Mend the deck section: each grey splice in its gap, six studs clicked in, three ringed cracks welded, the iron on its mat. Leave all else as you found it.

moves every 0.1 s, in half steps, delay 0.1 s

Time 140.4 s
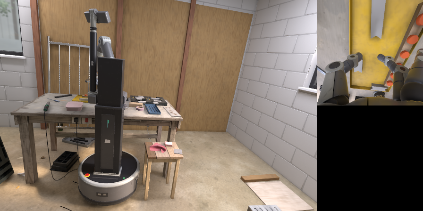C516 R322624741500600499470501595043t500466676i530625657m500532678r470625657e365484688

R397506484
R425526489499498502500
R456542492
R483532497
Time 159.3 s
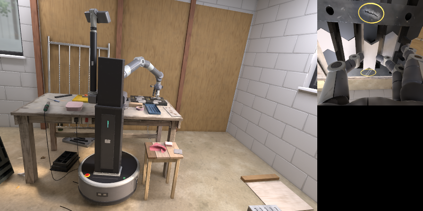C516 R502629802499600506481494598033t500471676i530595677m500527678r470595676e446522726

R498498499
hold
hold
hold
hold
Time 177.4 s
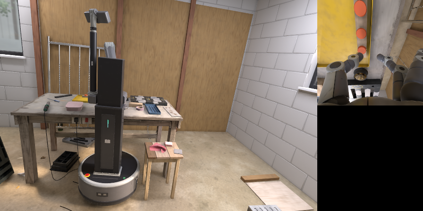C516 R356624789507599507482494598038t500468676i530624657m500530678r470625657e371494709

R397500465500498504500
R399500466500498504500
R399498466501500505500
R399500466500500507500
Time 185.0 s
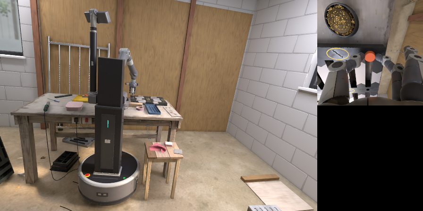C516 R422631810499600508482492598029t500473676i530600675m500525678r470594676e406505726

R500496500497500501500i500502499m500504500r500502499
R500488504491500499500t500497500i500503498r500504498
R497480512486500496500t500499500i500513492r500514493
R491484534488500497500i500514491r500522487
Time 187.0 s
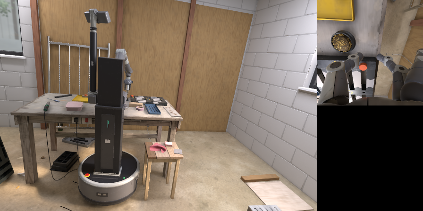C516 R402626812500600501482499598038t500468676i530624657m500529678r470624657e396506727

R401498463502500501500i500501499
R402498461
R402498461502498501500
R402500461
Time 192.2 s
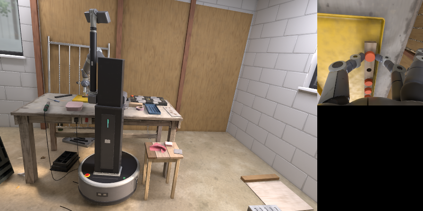C516 R288636769499600508481492598026t500474676i530621660m500523678r470621660e341510702

R503512499t500514495i500492506m500477491r500492506
R503518499i500492506m500478492r500492506
R503508499t500514495i500492506m500477491r500492505
R503492499t500515495i500492505m500475490r500492505
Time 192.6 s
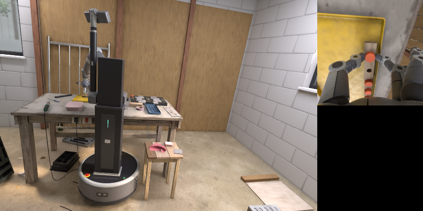C516 R288637769499600508481492598025t500475675i530612667m500523677r470612667e341511702

R507460500i500493505r500492505
R517432499t500516495i500497502r500492505
R548434499i500497502r500492505
R578458499i500501499r500494503
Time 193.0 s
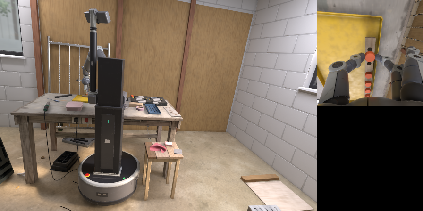C516 R291627769499600508481492598025t500474675i530607671m500523677r470602673e344506700

R595480497
R603492497t500515495m500476491
R603498497m500477491r500498501
R603498497
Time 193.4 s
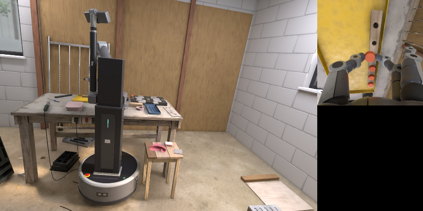C516 R313623768498600508481492598025t500474675i530603674m500523677r470598675e356495698

R604498495
R605500496
R604500498e542476493
R603500497
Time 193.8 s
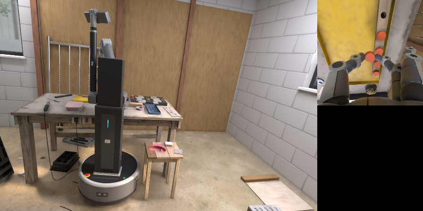C516 R336623767498600508481492598025t500474675i530603674m500523677r470596676e367488696

R603498497
R604498498
R603500497
R604500495
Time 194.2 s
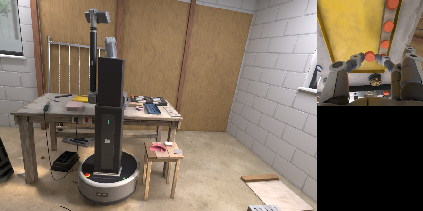C516 R359623766498600508481492598025t500474675i530603674m500523677r470596676e377483695

R604498495
R603498497
R603500497
R603500497
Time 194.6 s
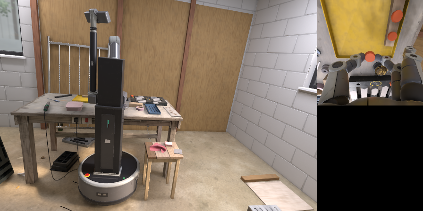C516 R381622765498600508481492598025t500474675i530603674m500523677r470596676e388480694

R604498498
R604498498
R603500497
R603500497
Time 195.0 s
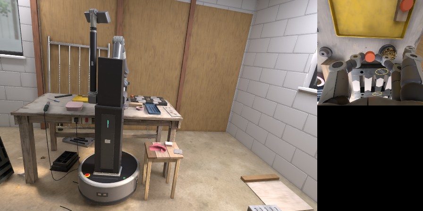C516 R404622765498600508481492598025t500474675i530603674m500523677r470596676e397479694

R604500495
R600502498
R577516498
R550530498
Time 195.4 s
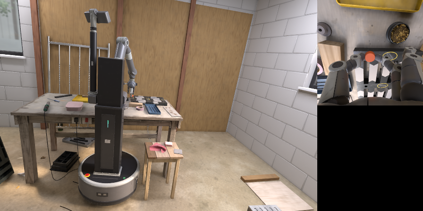C516 R427623764498600508481492598025t500474675i530603674m500523677r470596676e406480696

R522524499
R504508500
hold
hold
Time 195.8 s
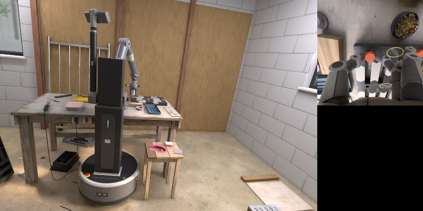C516 R431627763499600508481492598025t500474675i530603674m500523678r470596676e410482699

hold
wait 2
R503508499
R504516500
R503518499
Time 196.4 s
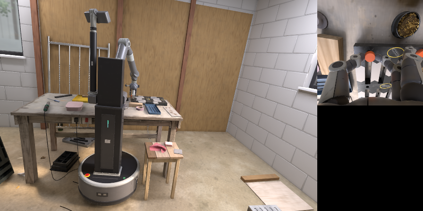C516 R431628763499600508481492598026t500474676i530603674m500523678r470596676e410482700

R500514500
R500510500t500515495m500478492r500499500
R500508500
hold
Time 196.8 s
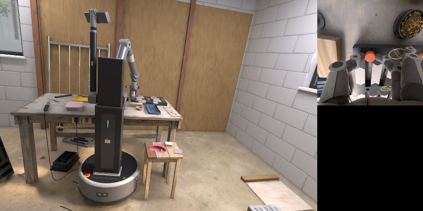C516 R431631763499600508481492598026t500474676i530603674m500523678r470595676e410484702

Rt500514495
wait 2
Rt500507498i500503498m500489497
Rt500501500i500501500m500499500
Rt500498500m500501500
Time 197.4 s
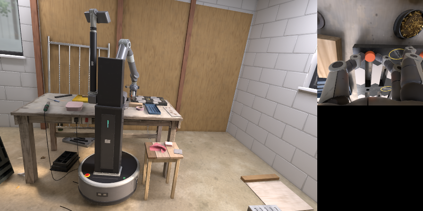C516 R431631763499600508481492598027t500474676i530603674m500524678r470595676e410484702

R500500500t500497500m500502500
Rt500496500m500503499
R500496500t500496500m500504499r500502499
R500486504491500499500t500496500i500501500r500504498
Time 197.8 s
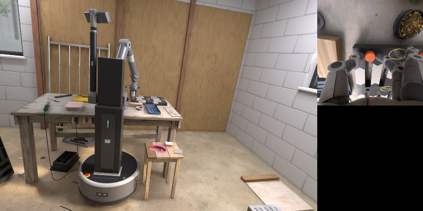C516 R431631763499600508481492598032t500471676i530603673m500527678r470595676e410484702

R498478511485500498500t500498500i500510494m500502500r500513493
R492484535489500498500i500512492r500517490e475514525
R488494554i500516488r500516490e480520532
R489512540498500499500i500512491r500515490e493522531
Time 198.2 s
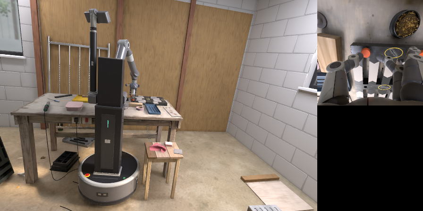C516 R430627768500600501481499598038t500468676i530612668m500529678r470608669e407485705

R496526514i500509492r500512492
R500522500i500505495r500510493
hold
hold
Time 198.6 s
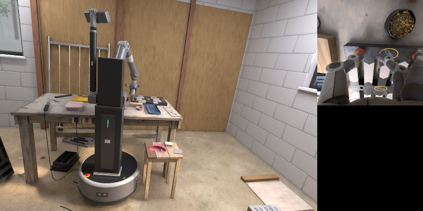C516 R430629772500600499482501598037t500469675i530622659m500529678r470622659e406488709

Rt500499502
R500514500
R500498500
R494482499t500499502
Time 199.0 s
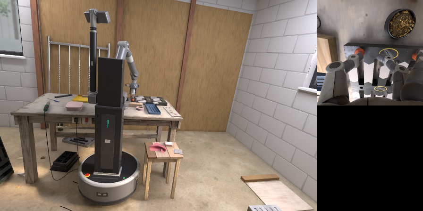C516 R430629772501600498481502598038t500469675i530624657m500529678r470624658e406488709

R463480499
R428486503504500500500i500501500
R405496505t500501499r500501499
R396498505503500499500
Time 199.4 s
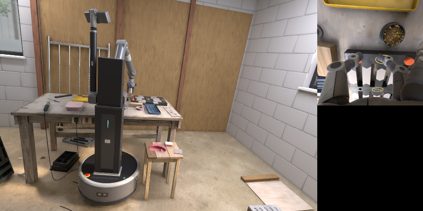C516 R419626773500600501481499598039t500468677i530625657m500529678r470624658e403486706

R394496505504500500500
R392496504
R394498505502500501500
R394500505
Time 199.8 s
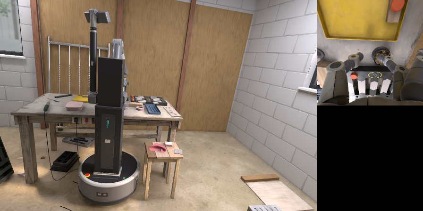C516 R395625774500600503482497598037t500469676i530625657m500529678r470625657e393485704

R392498504503498502500
R392498504
R394496505503500502500
R394498505
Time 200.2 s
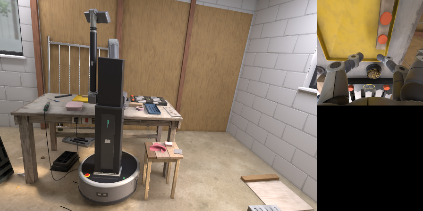C516 R371625775500600505481496598037t500469676i530625657m500529678r470625657e383486703

R395498504502500501500
R394498505503500502500e447516495
R394496505
R399500504
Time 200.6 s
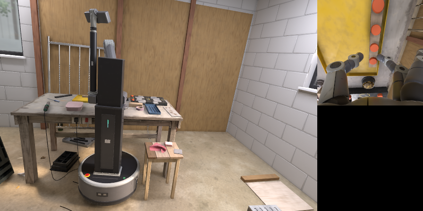C516 R348624777499600506482494598037t500469676i530625657m500529678r470625657e372489702

R424520505503500499500
R451536503
R476528502
hold
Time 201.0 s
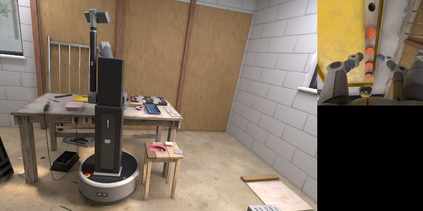C516 R333629777500600507482493598037t500469676i530625657m500529678r470625657e362495704

R500498500502498504500
hold
R503500499500500500500
hold
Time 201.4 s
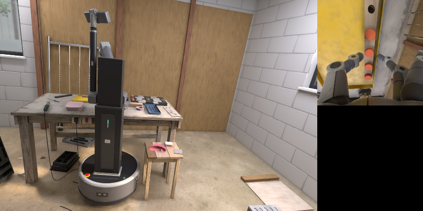C516 R332629778498600508481492598037t500469676i530625657m500529678r470625657e362495704

R500500500
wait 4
R500514500
R499528502
R499532502
